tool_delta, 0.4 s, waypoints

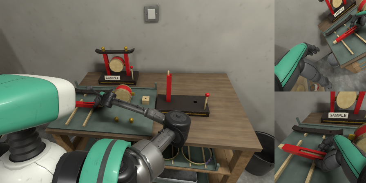R -297 617 712, -67 73 11, 16 0 99, 19, tips 15 29 124, 23 63 125, 6 62 125, -10 40 63, -21 39 57. L -556 404 550, 0 100 0, -15 0 -99, 96, tips 15 12 123, 21 -106 124, 4 -106 125, -12 -107 122, -28 -104 102. Base. Camera 1436, -5 61 79, 100 9 0

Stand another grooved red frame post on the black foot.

R520491447501501501486t502524492i499487496m499488495r500500496l500501497 L500500500 B500500500
